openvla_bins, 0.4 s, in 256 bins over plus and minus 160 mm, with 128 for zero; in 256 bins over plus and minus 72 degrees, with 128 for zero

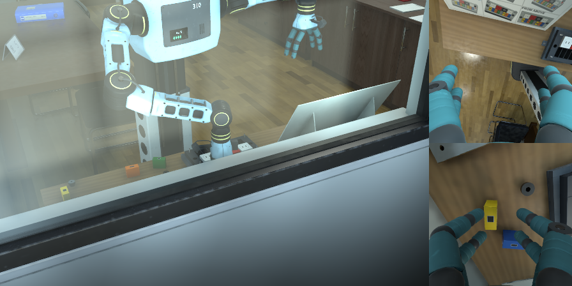R 22 102 1605, 2 86 52, -15 -51 85, 43, tips 19 -29 131, 19 29 131, -19 29 131, -19 -29 131. L 322 -338 1798, 3 86 51, -81 32 -50, 112, tips 19 66 131, 19 -66 131, -19 -66 131, -19 66 131. Base. Camera 966, -3 -86 -51

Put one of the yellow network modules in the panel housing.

130 134 124 128 129 129 98 128 128 128 128 128 128 128 128 128 128 128 128 128 128 128 128 128 128 255 128 128 128 128 128 128 128 128 128 128 128 128 128 128 128
